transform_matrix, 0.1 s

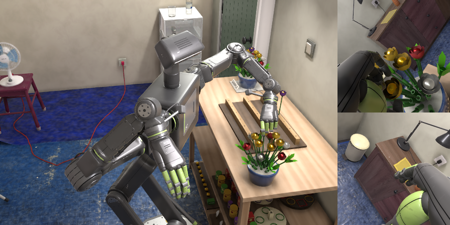R 200 -460 433, -1 0 -100, 82 -57 0, 96, tips 15 -12 123, 21 106 124, 4 106 125, -13 107 122, -28 104 102. L 395 167 218, 9 -22 -97, -4 97 -23, 28, tips 16 -17 107, 16 -76 107, 7 -43 71, -10 -41 62, -22 -40 57. Base. Camera 472 -1177 1149, -31 79 -53, 93 36 -2
right matrix: 0.566 0.825 -0.007 0.200 0.825 -0.566 -0.005 -0.460 -0.008 -0.003 -1.000 0.433; gripper: 0.096; thumb: 0.015 -0.012 0.123; index: 0.021 0.106 0.124; middle: 0.004 0.106 0.125; ring: -0.013 0.107 0.122; little: -0.028 0.104 0.102
left matrix: -0.995 -0.040 0.091 0.395 -0.060 0.973 -0.223 0.167 -0.080 -0.227 -0.971 0.218; gripper: 0.028; thumb: 0.016 -0.017 0.107; index: 0.016 -0.076 0.107; middle: 0.007 -0.043 0.071; ring: -0.010 -0.041 0.062; little: -0.022 -0.040 0.057
base: 0.000 0.000 0.000

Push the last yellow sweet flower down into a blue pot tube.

left matrix: -0.995 -0.054 0.089 0.393 -0.072 0.973 -0.220 0.183 -0.075 -0.226 -0.971 0.242; gripper: 0.030; thumb: 0.016 -0.016 0.107; index: 0.016 -0.077 0.107; middle: 0.007 -0.043 0.074; ring: -0.010 -0.041 0.063; little: -0.022 -0.039 0.058
